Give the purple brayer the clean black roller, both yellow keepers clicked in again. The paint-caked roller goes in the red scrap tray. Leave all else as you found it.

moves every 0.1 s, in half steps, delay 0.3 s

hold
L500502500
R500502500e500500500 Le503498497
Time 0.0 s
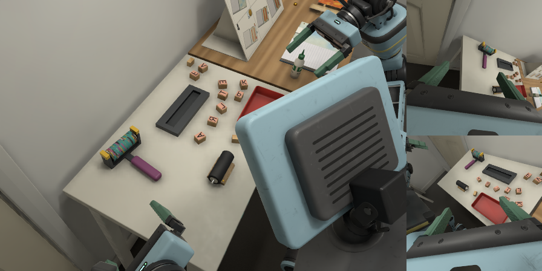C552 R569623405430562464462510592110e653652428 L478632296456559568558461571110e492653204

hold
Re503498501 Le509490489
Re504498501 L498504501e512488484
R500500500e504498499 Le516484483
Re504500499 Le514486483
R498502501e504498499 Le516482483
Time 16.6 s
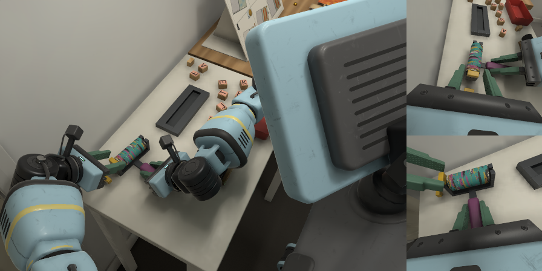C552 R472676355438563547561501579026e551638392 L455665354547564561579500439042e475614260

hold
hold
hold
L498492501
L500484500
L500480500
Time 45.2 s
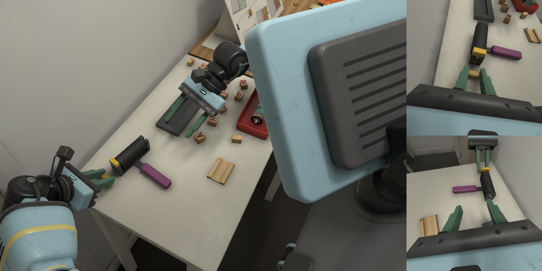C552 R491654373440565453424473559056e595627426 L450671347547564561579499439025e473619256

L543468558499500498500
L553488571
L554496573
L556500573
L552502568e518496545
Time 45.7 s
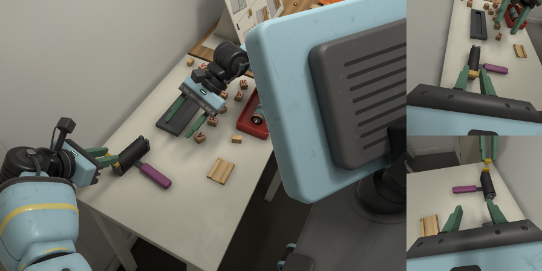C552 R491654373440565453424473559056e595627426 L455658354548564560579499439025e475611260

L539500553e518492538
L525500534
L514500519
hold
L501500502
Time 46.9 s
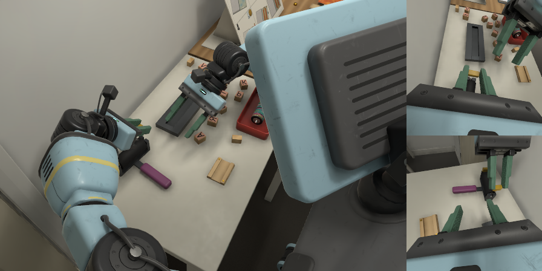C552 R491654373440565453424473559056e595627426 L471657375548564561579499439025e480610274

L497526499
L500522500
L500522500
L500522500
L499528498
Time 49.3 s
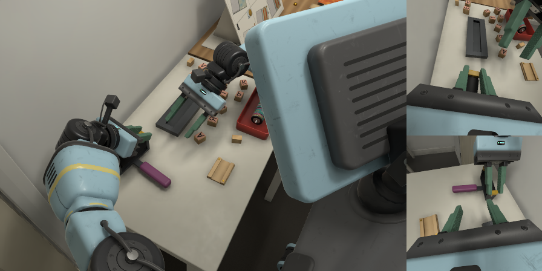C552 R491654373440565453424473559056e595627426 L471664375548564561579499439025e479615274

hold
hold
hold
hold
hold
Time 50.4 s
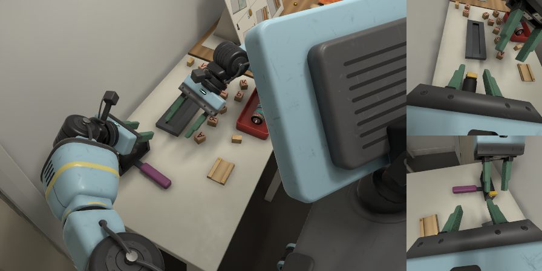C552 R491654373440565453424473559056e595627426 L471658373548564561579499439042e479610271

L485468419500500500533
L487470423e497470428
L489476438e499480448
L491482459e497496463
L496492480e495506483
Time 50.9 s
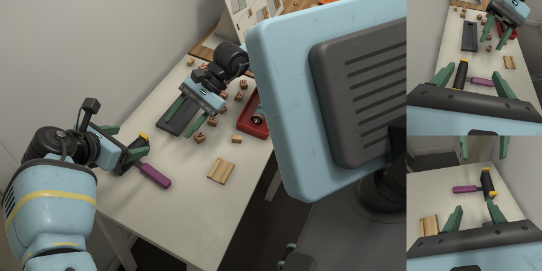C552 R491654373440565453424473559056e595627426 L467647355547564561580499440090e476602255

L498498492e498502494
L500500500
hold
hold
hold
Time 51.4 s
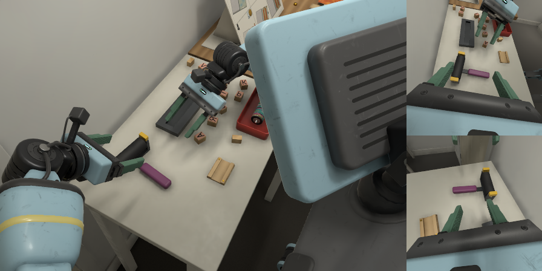C552 R491654373440565453424473559056e595627426 L465644347547564561580499439090e476600246

hold
hold
hold
hold
hold
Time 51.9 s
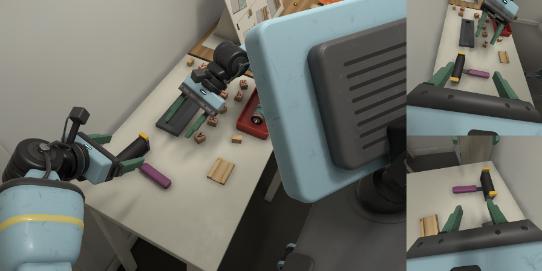C552 R491654373440565453424473559056e595627426 L465644347547564561579499439090e476600246

hold
hold
hold
hold
hold
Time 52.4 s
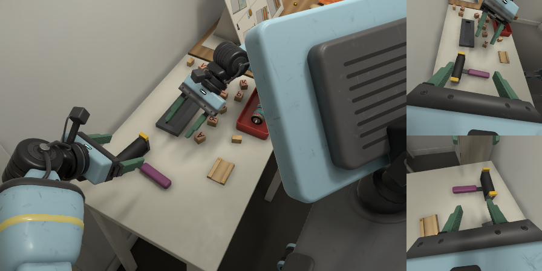C552 R491654373440565453424473559056e595627426 L465644347547564561579499439090e476600246

done
